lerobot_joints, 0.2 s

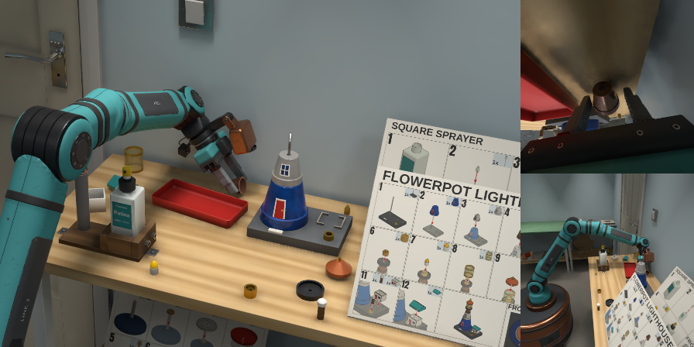R joints -13 31 80 -42 73 101, 953 58 24, 18 -62 -76, 96 28 0, 55. Camera -545 -969 1069, 73 47 -49, 56 -82 5
{"j1.pos": -13.0, "j2.pos": 30.6, "j3.pos": 79.7, "j4.pos": -42.5, "j5.pos": 72.5, "j6.pos": 101.1, "grip.pos": 50}

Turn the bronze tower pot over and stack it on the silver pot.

{"j1.pos": -15.1, "j2.pos": 31.5, "j3.pos": 81.8, "j4.pos": -53.9, "j5.pos": 74.6, "j6.pos": 108.3, "grip.pos": 50}
